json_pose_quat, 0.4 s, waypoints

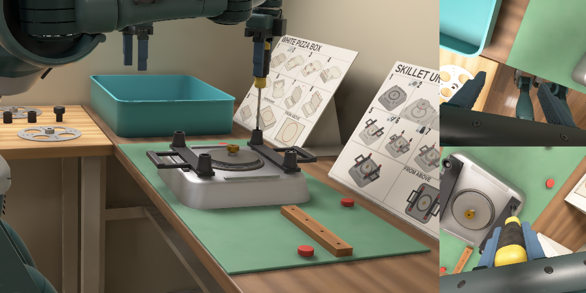R 573 -1 1036, 0 0 -100, 81 59 0, 29. L 400 296 1011, 1 -1 -100, 0 -100 1, 80. Base. Camera -233 -1226 1241, 49 84 -25, 87 -49 6
{"right": {"position": [0.573, -0.001, 1.036], "rotation": [0.002, -0.452, -0.892, -0.001], "gripper": 0.029}, "left": {"position": [0.400, 0.296, 1.011], "rotation": [0.004, 1.000, -0.002, 0.007], "gripper": 0.080}, "base": [0.000, 0.000, 0.000]}

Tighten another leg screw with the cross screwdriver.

{"right": {"position": [0.574, 0.000, 1.033], "rotation": [0.001, -0.812, -0.583, 0.001], "gripper": 0.000}, "left": {"position": [0.401, 0.296, 1.011]}}
